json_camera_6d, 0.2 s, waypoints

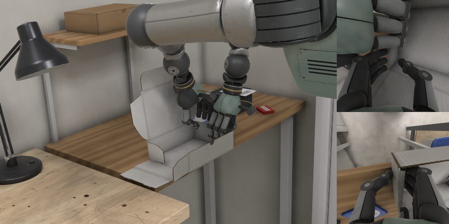R 169 82 1589, -16 95 26, -65 10 -75, 3, tips 0 -6 143, 23 15 145, 0 15 146, -23 15 146. L 98 24 1593, 32 70 63, -60 67 -43, 24, tips 0 21 145, 23 -20 147, 0 -20 147, -23 -20 146. Base. Camera 616, -6 -95 -32
{"right": {"position": [0.169, 0.082, 1.589], "rotation": [0.740, 0.288, -0.608, -0.655, 0.099, -0.749], "gripper": 0.003, "thumb": [0.000, -0.006, 0.143], "index": [0.023, 0.015, 0.145], "middle": [0.000, 0.015, 0.146], "ring": [-0.023, 0.015, 0.146]}, "left": {"position": [0.098, 0.024, 1.593], "rotation": [0.729, 0.244, -0.639, -0.604, 0.668, -0.434], "gripper": 0.024, "thumb": [0.000, 0.021, 0.145], "index": [0.023, -0.020, 0.147], "middle": [0.000, -0.020, 0.147], "ring": [-0.023, -0.020, 0.146]}, "base": [0.000, 0.000, 0.000]}

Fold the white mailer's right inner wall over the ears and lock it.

{"right": {"position": [0.169, 0.083, 1.589], "rotation": [0.738, 0.290, -0.609, -0.656, 0.097, -0.748], "gripper": 0.000, "thumb": [0.000, 0.017, 0.129], "index": [0.023, 0.002, 0.140], "middle": [0.000, 0.001, 0.140], "ring": [-0.023, 0.000, 0.140]}, "left": {"position": [0.098, 0.027, 1.595], "rotation": [0.730, 0.244, -0.639, -0.604, 0.668, -0.434], "gripper": 0.024, "thumb": [0.000, 0.022, 0.145], "index": [0.023, -0.020, 0.147], "middle": [0.000, -0.020, 0.147], "ring": [-0.023, -0.020, 0.146]}, "base": [0.000, 0.000, 0.000]}
